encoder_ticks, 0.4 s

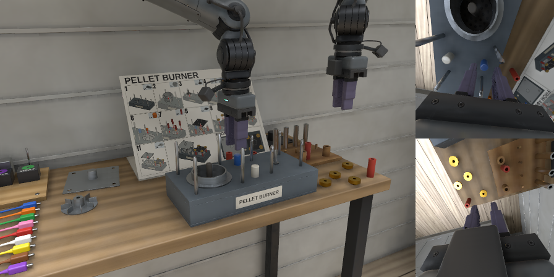R joints 57 77 -94 129 -64 -27 52, 259 -343 187, 0 0 -100, 99 -12 0, 25. L joints 69 1 -114 95 -67 -24 98, 288 -39 119, 1 -1 -100, 100 6 1, 32. Torso joints 664. Base. Camera -367 312 373, 88 -37 -31, -40 -92 -3
2701,2927,973,3513,1318,1736,2644,25,2831,2055,747,3131,1288,1775,3163,32,664,0,0,2048

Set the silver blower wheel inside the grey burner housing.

2700,2926,972,3513,1319,1735,2644,25,2943,2162,746,3300,1271,1824,3212,36,665,0,0,2048
